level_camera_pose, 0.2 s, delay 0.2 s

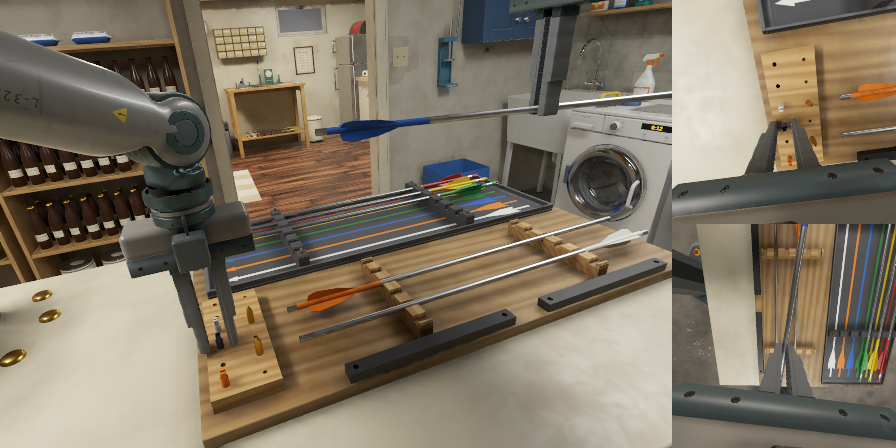R 280 90 539, 0 100 -1, -22 1 98, 8. L -174 317 373, 0 100 0, 94 0 35, 24. Base. Camera 373, -3 42 91, 100 7 0
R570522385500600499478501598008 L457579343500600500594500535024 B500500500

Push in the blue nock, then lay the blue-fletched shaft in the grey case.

R570522385500600499466501594000 L457580343500600499594500535024
